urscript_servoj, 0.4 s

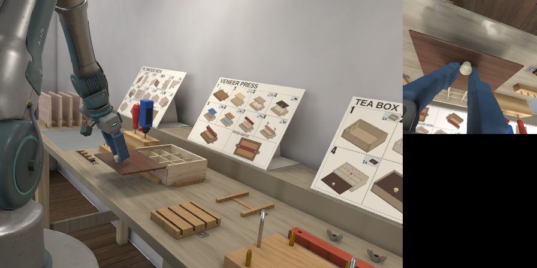R joints -7 28 112 -40 30 86, 599 -9 85, 29 -29 -91, 71 70 1, 22. Torso joints 168. Base. Camera -380 -326 398, 97 7 -22, 9 -99 9
servoj([-0.1281, 0.4887, 1.9530, -0.6990, 0.5323, 1.5032])
rq_move(194)
set_torso([0.168])
set_base([0.000, 0.000, 0.0000])

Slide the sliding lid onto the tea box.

servoj([-0.0826, 0.5234, 1.8930, -0.6661, 0.5343, 1.4254])
rq_move(255)
set_base([0.000, 0.000, 0.0001])
